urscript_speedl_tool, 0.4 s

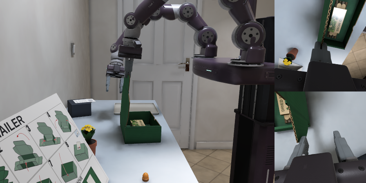R -112 240 1256, -4 87 -49, -98 -14 -15, 57. L -39 142 1078, -9 100 0, 99 9 14, 2. Base. Camera 413, 0 19 98, 100 -1 0

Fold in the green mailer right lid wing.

speedl(in_tool([0.064, -0.087, 0.043, 0.06, 0.30, 0.05]), a=5) # right
rq_move(99) # right
speedl(in_tool([0.001, 0.000, 0.000, 0.00, 0.00, 0.00]), a=5) # left
rq_move(255) # left
set_base([0.000, 0.000, 0.000])
